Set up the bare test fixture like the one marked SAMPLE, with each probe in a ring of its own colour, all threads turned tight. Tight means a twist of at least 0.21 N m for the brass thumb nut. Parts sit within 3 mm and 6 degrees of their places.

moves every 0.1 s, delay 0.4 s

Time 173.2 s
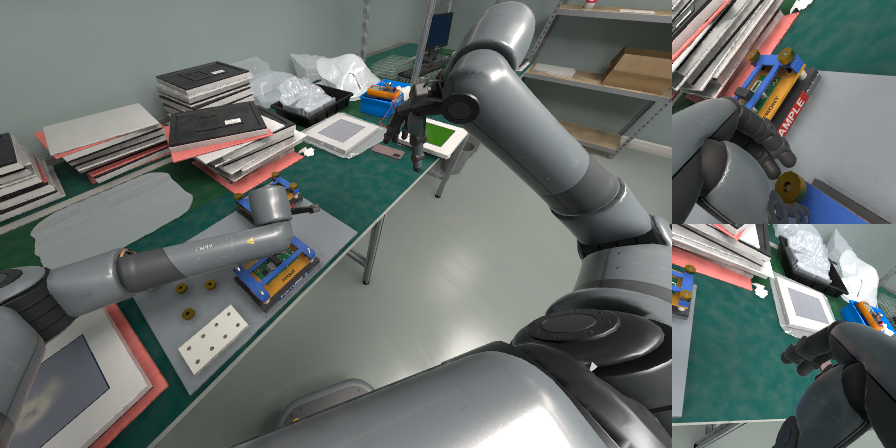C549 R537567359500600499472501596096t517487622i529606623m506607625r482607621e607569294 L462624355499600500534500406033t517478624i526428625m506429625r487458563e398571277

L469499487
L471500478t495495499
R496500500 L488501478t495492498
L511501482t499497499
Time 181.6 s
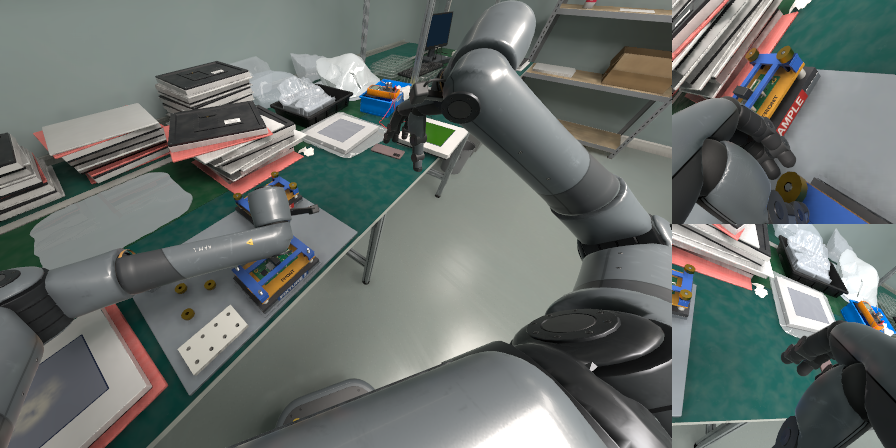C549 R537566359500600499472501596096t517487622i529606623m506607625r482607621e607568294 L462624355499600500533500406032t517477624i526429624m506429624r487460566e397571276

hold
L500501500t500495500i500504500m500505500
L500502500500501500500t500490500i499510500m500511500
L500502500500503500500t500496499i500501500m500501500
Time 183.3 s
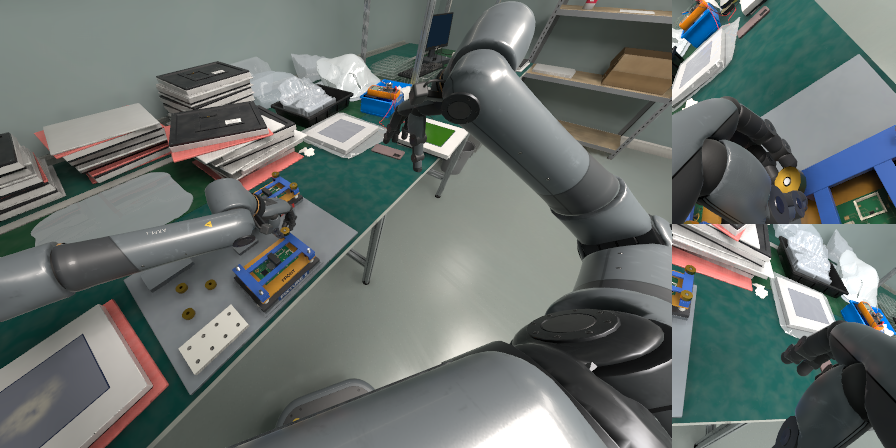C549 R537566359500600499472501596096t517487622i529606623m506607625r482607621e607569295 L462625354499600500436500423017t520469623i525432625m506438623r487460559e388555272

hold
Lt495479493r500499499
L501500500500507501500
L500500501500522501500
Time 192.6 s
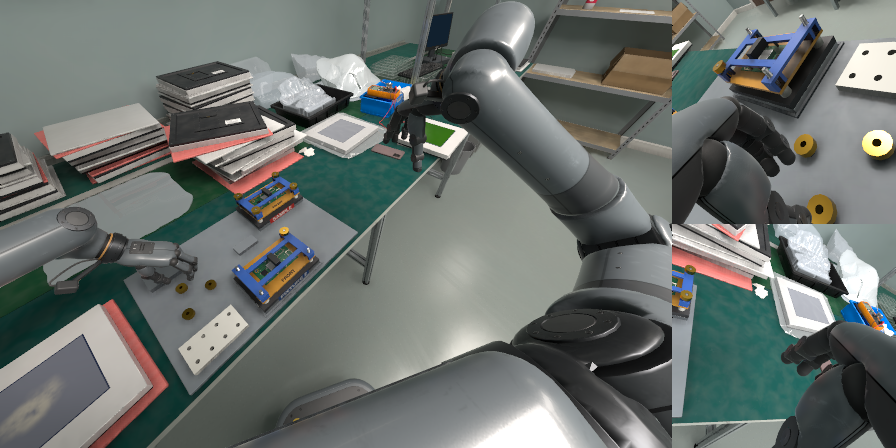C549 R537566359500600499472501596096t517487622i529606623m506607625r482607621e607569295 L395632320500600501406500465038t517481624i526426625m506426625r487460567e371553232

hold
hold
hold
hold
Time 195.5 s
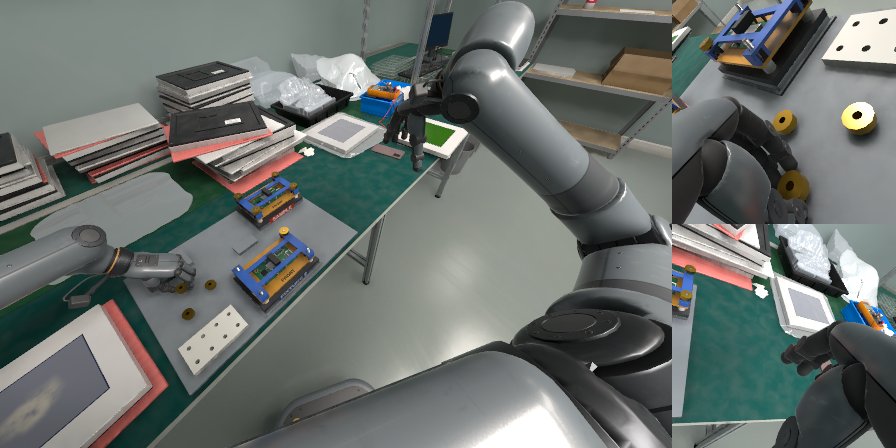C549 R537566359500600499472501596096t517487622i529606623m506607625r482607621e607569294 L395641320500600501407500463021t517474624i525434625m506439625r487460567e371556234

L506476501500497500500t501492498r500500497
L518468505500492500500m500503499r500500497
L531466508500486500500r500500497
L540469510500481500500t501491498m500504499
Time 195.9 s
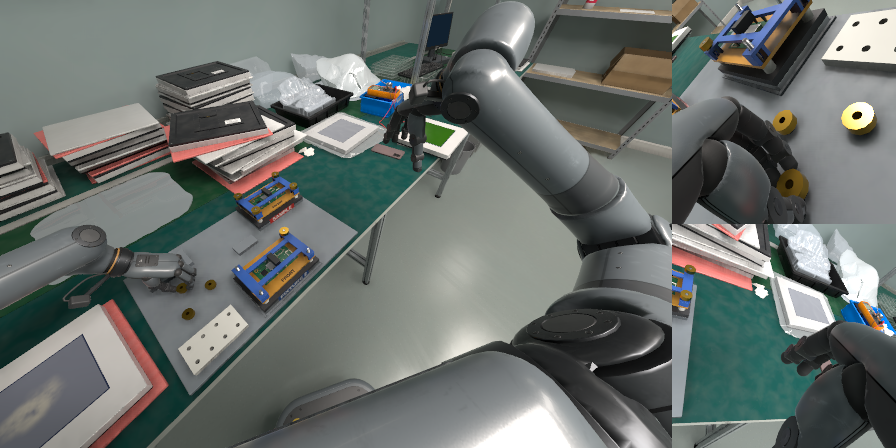C549 R537567359500600499472501596096t517487622i529606623m506607625r482607621e607569294 L395640320500600501407500463019t516472623i525434625m506439624r487460563e371555233

L545475510500479500500t501490498i500506499r500499498
L547479511500478500500r500499498e501490504
L548482512500478499500e501495509
L551484512500477499500i500506498r500499499
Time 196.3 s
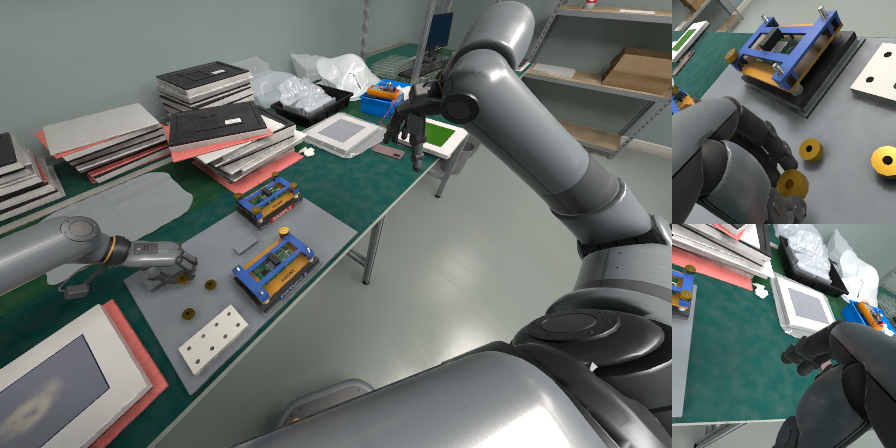C549 R537566359500600499472501596096t517487622i529606623m506607625r482607621e607568295 L404627322499600501414500449019t517472623i525434625m506439624r487460559e371548230

L551487511500476499500
L551488512501476500500
L551490512501476500500
L551490513501476500500
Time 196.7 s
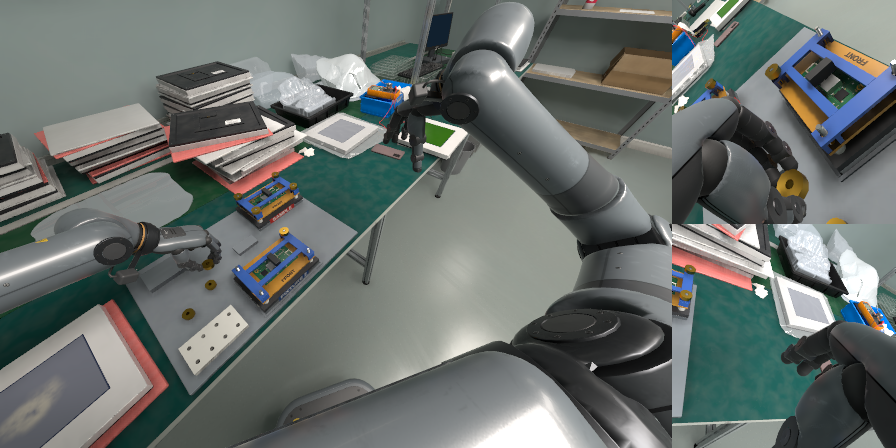C549 R537567359500600499472501596096t517487622i529606623m506607625r482607621e607569294 L424619326499600500434499425018t516472623i525435625m506439625r487459557e371547233

L551492513501476500500
L551494513501475500500e528526554
L551497512501476500500
L547501511500478500500
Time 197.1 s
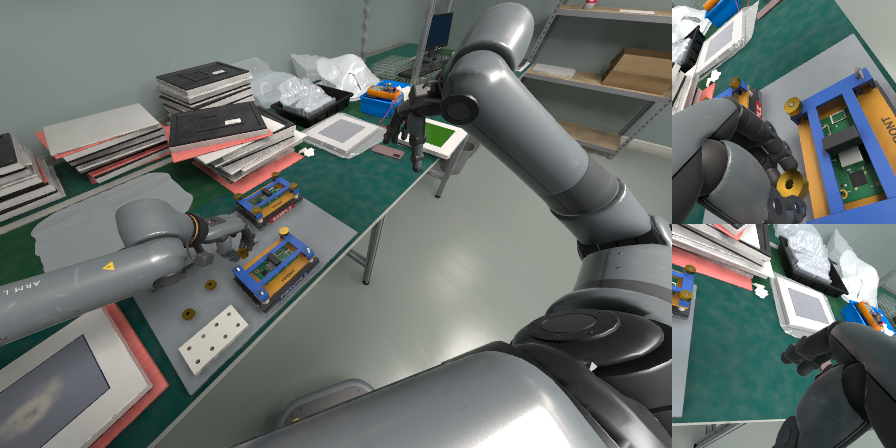C549 R537567359500600499472501596096t517487622i529606623m506607625r482607621e607569294 L446614331499600499464499407018t516472623i525435625m506439625r487458557e375559247

L542505509500480500500
L529509506500486500500
L517512503500493500500
L506508501501497500500
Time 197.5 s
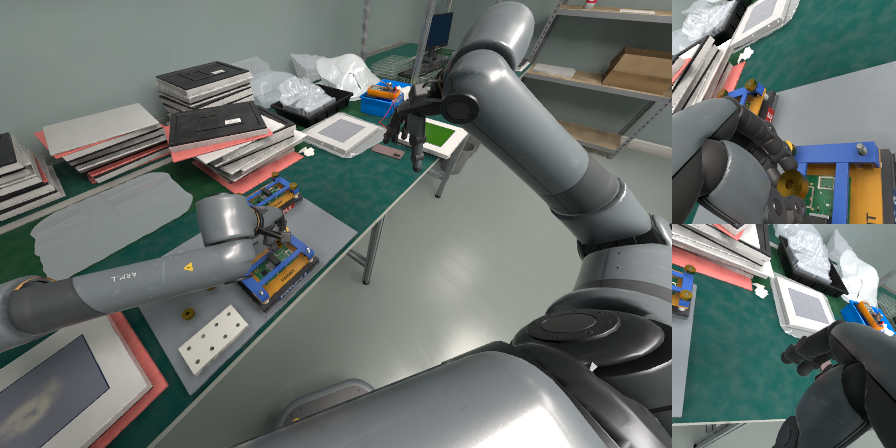C549 R537567359500600499472501596096t517487622i529606623m506607625r482607621e607568294 L468612336499600500499500400018t516472623i525435625m506439625r487458557e390569270

hold
hold
hold
L503504500
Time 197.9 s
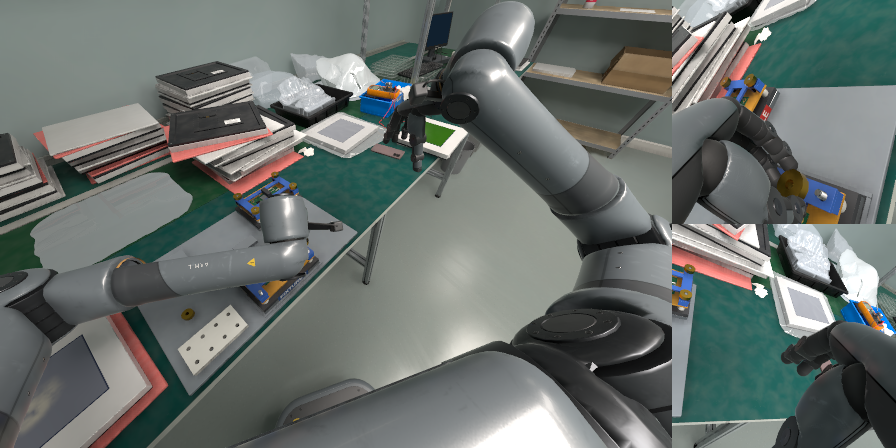C549 R537567359500600499472501596096t517487622i529606623m506607625r482607621e607568294 L479616338499600500517500401018t516472623i525435625m506439625r487458557e399574277

L505508499
L503509499
L500507500
L500506500
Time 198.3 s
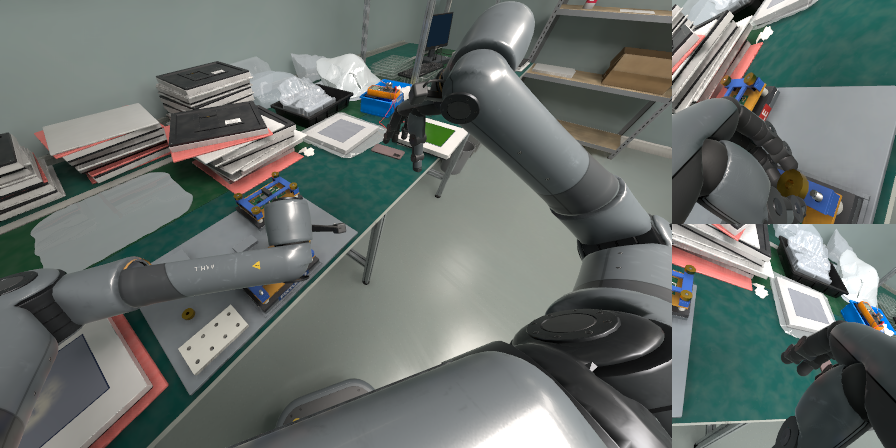C549 R537567359500600499472501596096t517487622i529606623m506607625r482607621e607569294 L479616338499600501517501402018t516472623i525435625m506439625r487458557e400574277

L500505500e500498501
L500505500
L500505500
L500505499
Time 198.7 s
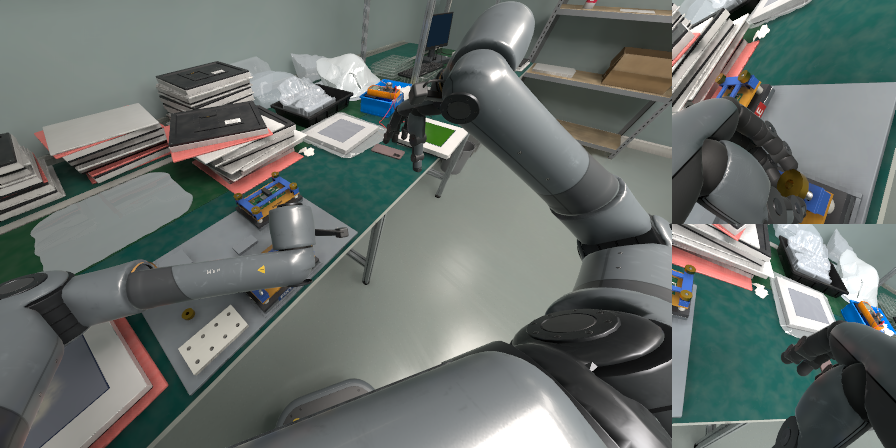C549 R537567359500600499472501596096t517487622i529606623m506607625r482607621e607569294 L480620338499600500518501402018t516472623i525435625m506439625r487458557e401576277

L500505499
L500504500
L500503500
hold
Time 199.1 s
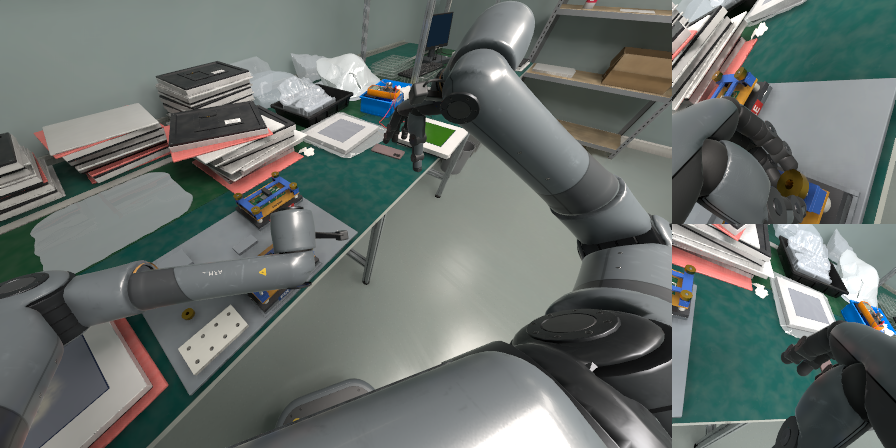C549 R537566359500600499472501596096t517487622i529606623m506607625r482607621e607568294 L480622338499600500517501402018t516472623i525435625m506439625r487458557e401576277

hold
Lt502492499i500505499r500499500
Lt501497500i500502500m500501500r500499500
Lt500501500i500499500m500499500r500501500
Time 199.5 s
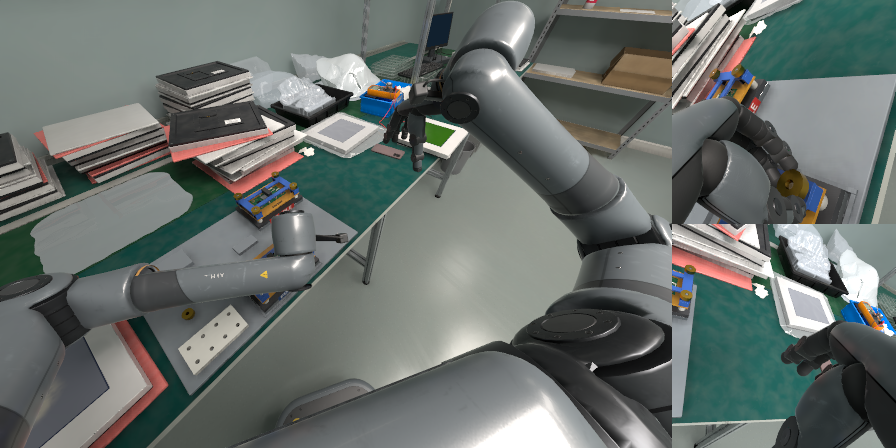C549 R537566359500600499472501596096t517487622i529606623m506607625r482607621e607568294 L480624338499600500517501402018t516472624i525435625m506439625r487458557e401576277

Li500499500m500499500r500501500
Lt500502500i500498500m500498500
Lt500502500i500498500m500497500
Lt500505500i501495500m500492500r500500502
Lt500503500i500496500m500492500r500501505
Lt501502500i500498500r500501505
Lr500501506
Lr500501505
hold
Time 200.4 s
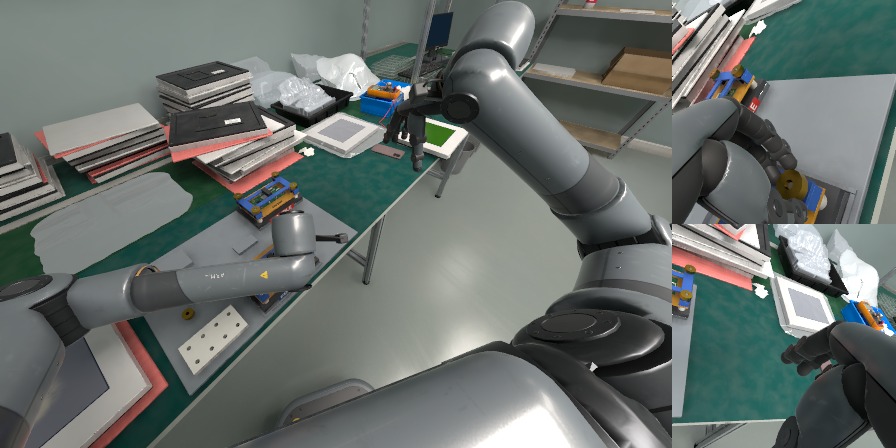C549 R537566359500600499472501596096t517487622i529606623m506607625r482607621e607568295 L480624338499600500517501402029t516477624i526430625m506433625r487458558e401576277

L502500501r500500502
L511500508
L518500514r500500501
R501500500 L501500512
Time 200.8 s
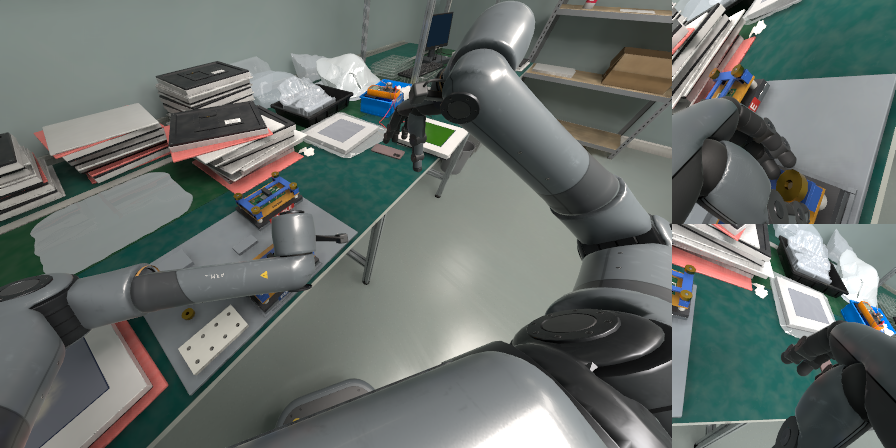C549 R537566359500600499472501596096t517487622i529606623m506607625r482607621e607568295 L480624338499600500517501402032t517478624i526429625m506429625r487460565e401576277

L477500505
L467500492e474494482
L467500483t494495499
R496500500 L485500480500500500500t494491499
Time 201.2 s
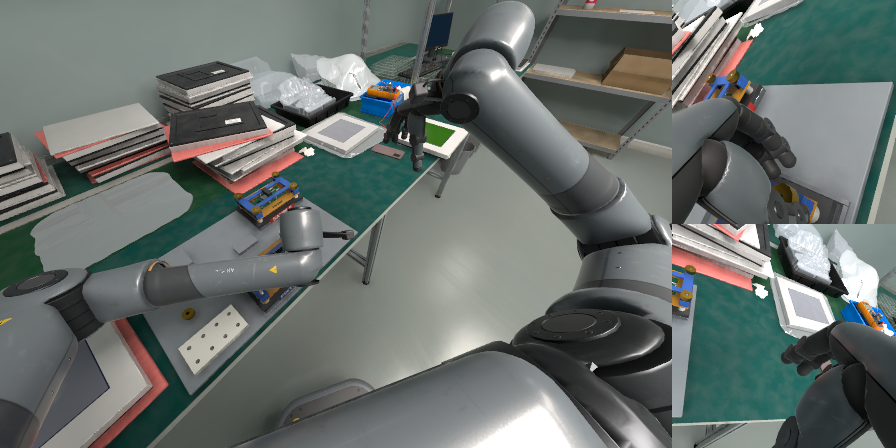C549 R537566359500600499472501596096t517487622i529606623m506607625r482607621e607568294 L485624342499600500517500402032t517478624i526429625m506429625r487460566e405577280

L508501481t499497500
R503500501 L528500489
L536500501t501501500
L534500511e527501521
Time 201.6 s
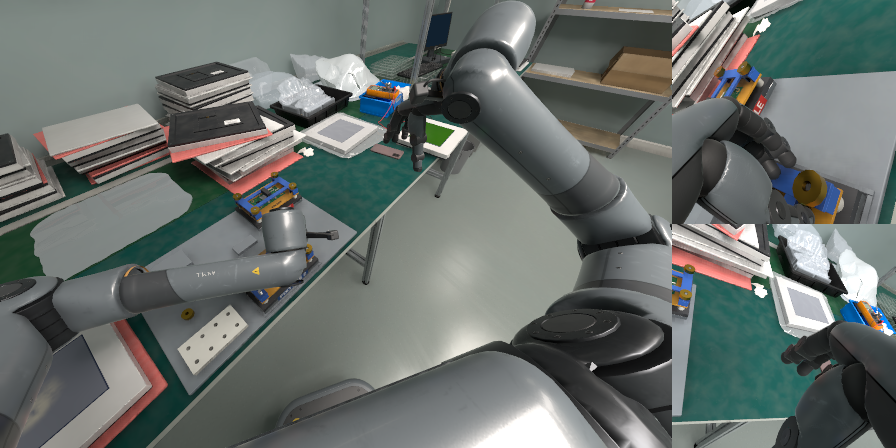C549 R537566359500600499472501596096t517487622i529606623m506607625r482607621e607569295 L474624338499600501518501402033t517479624i526429625m506429625r487460567e396576273

R502500499 L523500518i499507499
L501500519i500502500m500505499
L480500515i500500499
R497500500 L467500504i500499500
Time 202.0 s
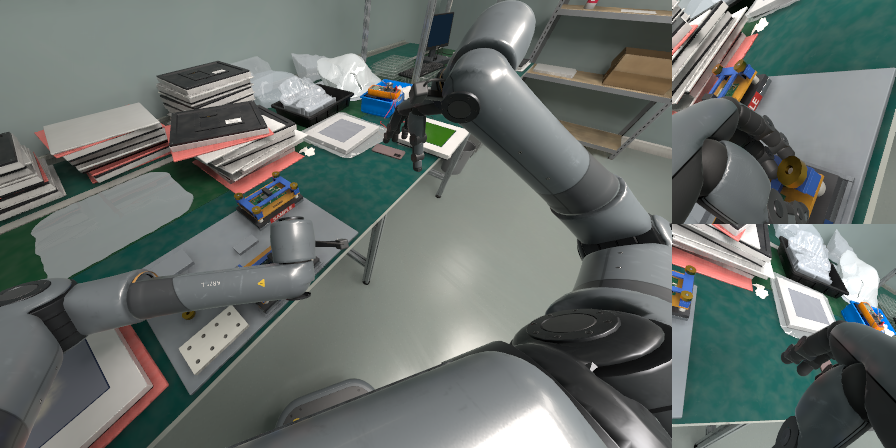C549 R537566359500600499472501596096t517487622i529606623m506607625r482607621e607568294 L484624336499600500518501402035t517477624i526427625m506424626r487460567e405578279

L465500492
R498499500 L471501483
R497499500 L489500479t496492499e486498488
L512500482t499498500e503501502
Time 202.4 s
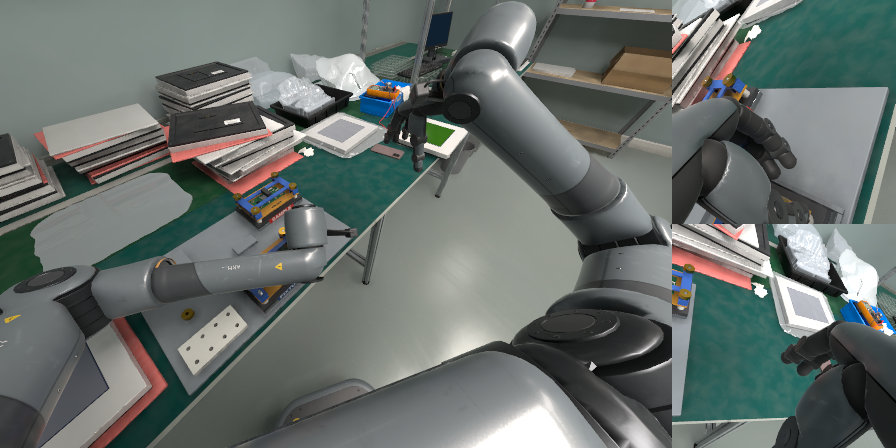C549 R537567359500600499472501596096t517487622i529606623m506607625r482607621e607569294 L482624342500600500517500401034t520480624i526430624m506429625r487460567e402577278

L529499491e518505514
R503501500 L535500503m500499500e526505520
L534501512t501500500i499507499
R502499499 L519500518i499506499m500503499
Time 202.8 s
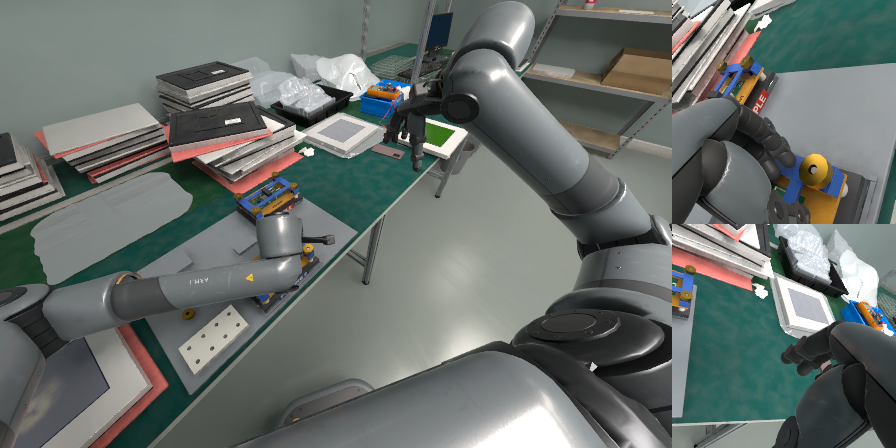C549 R536566359500600499472501596096t517487622i529606623m506607625r482607621e608568295 L475624335500600500518500402031t516477624i526429625m506429625r487460567e397576273

R502499499 L499500520i500501500m500505499
L478500513m500501500
R497500500 L465500503
L466500490e472495480
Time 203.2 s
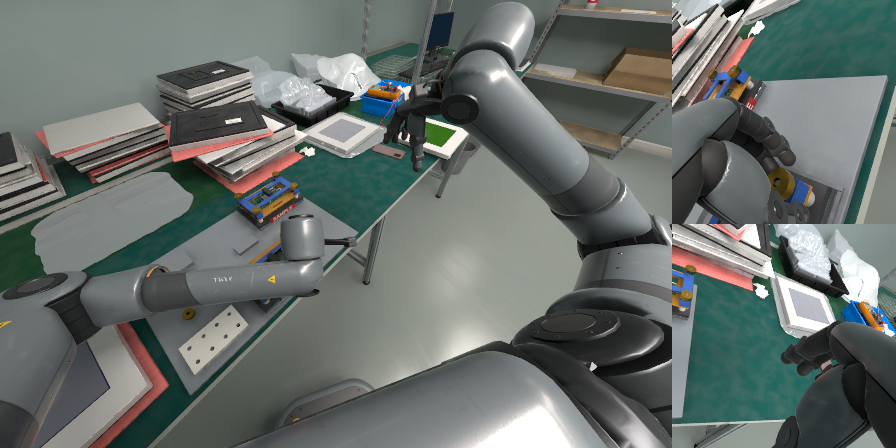C549 R537567359500600499472501596096t517487622i529606623m506607625r482607621e607569294 L487624338499600500518500402033t517477624i526429625m506427625r487460567e407578280

L471501482e476495481
R497500501 L493501480t496493499
L515501482t499498500
R502500500 L531500492
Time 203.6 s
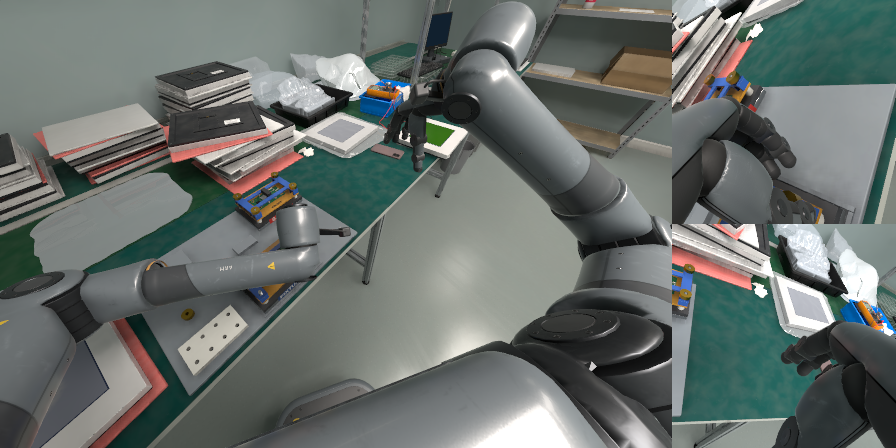C549 R536567359499600499472501596096t517487622i529606623m506607625r482607621e607569295 L478624341499600500517500402039t522485625i526429625m506429625r487460567e398576276

R504500500 L536499504
L531500513i499508499
R502500499 L519500519i499506499e518497515
L495500519i500501500m500505499
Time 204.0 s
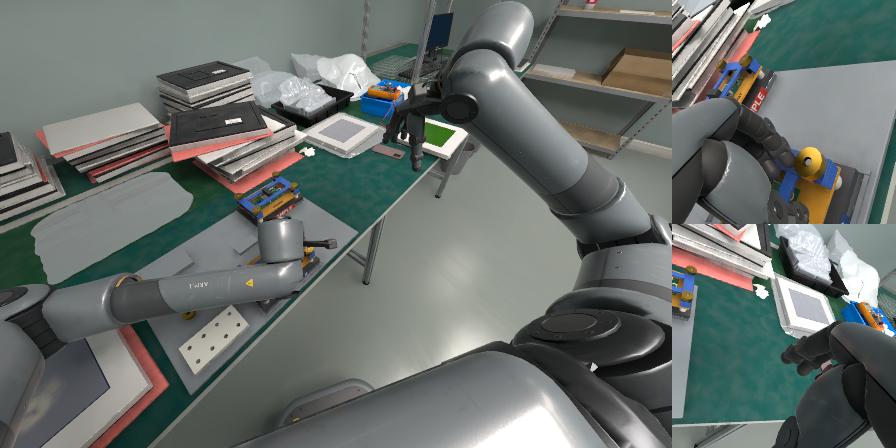C549 R536566359500600499472501596096t517487622i529606623m506607625r482607621e607568295 L477624334499600501518501402034t516477624i526425625m506429625r487460567e400578275

L475500513m500501500
L466500501
L465500489
R497500500 L475500482t494493499
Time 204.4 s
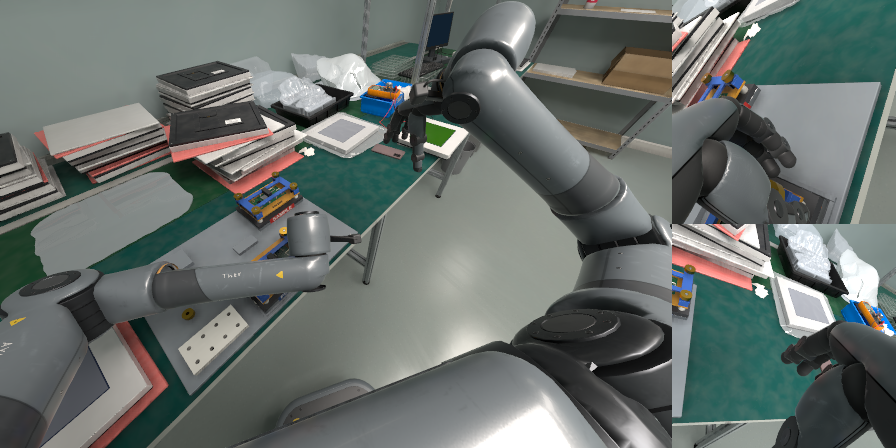C549 R537566359500600499472501596096t517487622i529606623m506607625r482607621e607569294 L487624340499600500517500402031t517477624i526430625m506428625r487460567e406577281

L495500479t497494499e490499491
L517501484t499499499e507502505
R503500500 L533500494e522505517
L536500506t501501500
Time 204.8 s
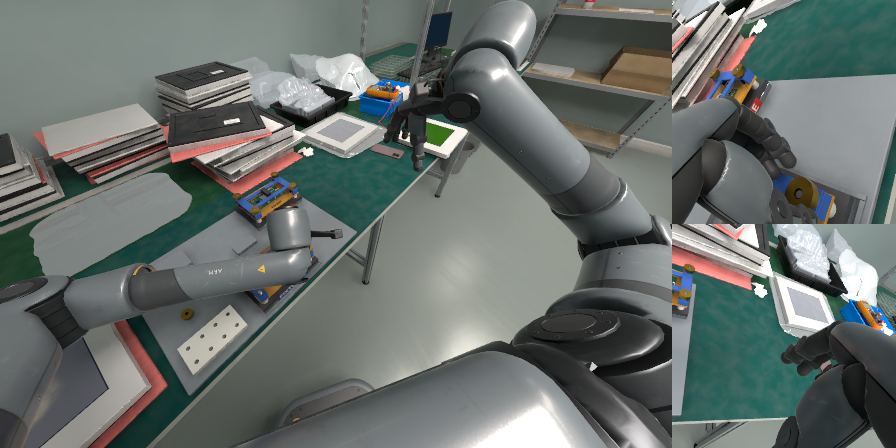C549 R537566359500600499472501596096t517487622i529606623m506607625r482607621e607568295 L474624340499600500518501402034t517480624i526429625m506429625r487460567e396576273

L531500514i499508499
R502499498 L513500519m500504499
L492500520i500501500
R498500500 L473500511
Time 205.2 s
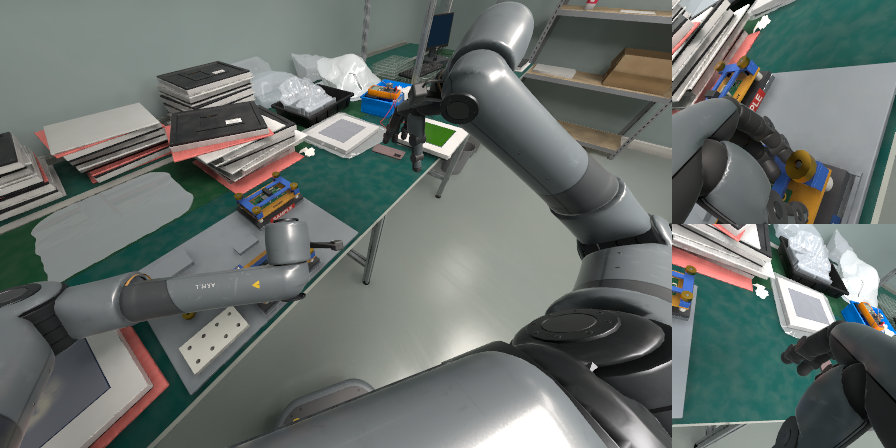C549 R537567359500600499472501596096t517487622i529606623m506607625r482607621e607569294 L482624335499600501518501402036t516477623i526423626m506426625r487460567e403578278

L464500499i500499500e472493482
L467501487
L476501481t494492499
L499501479t497494499
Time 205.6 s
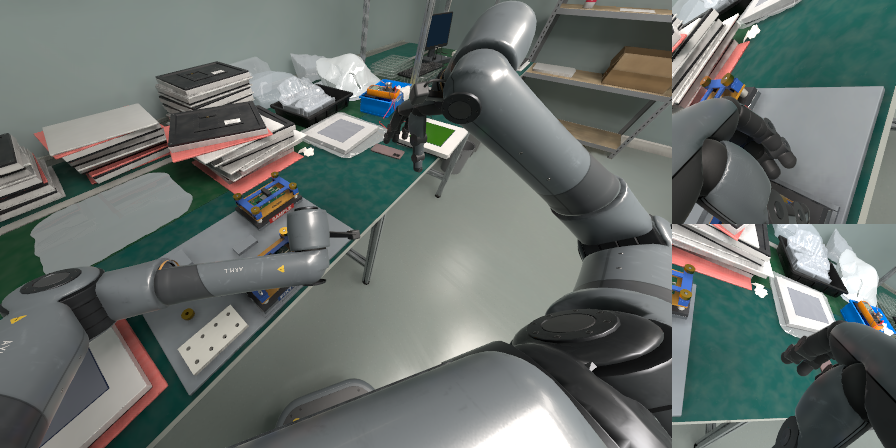C549 R537566359500600499472501596096t517487622i529606623m506607625r482607621e607569294 L484624342499600500517500402032t518478624i526430625m506429625r487460567e404577279

R500500500 L519500484t499498500
R503500500 L534499496t500501500
L538500508t501501500e529503523
L527500516i499509499
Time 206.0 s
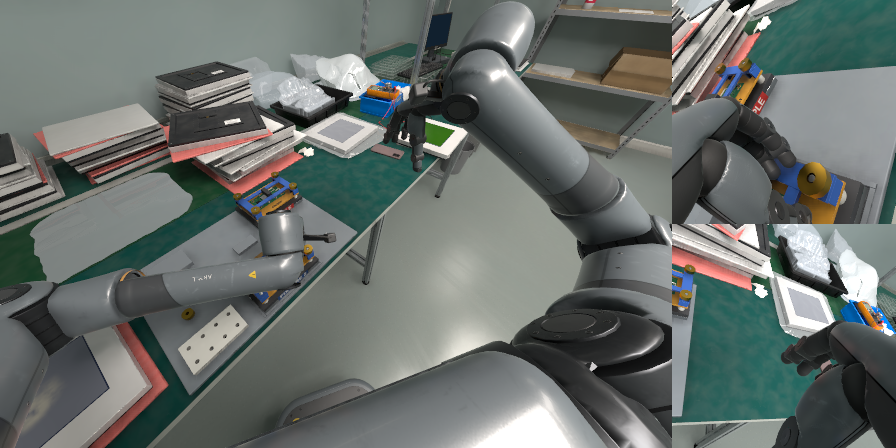C549 R537566359500600499472501596096t517487622i529606623m506607625r482607621e608569295 L474624337499600500518500402032t517478624i526429625m506429625r487460567e396577273

R502499499 L511500520
L488500517i500501500
R498500500 L471500510
R497500500 L466500497i500499500
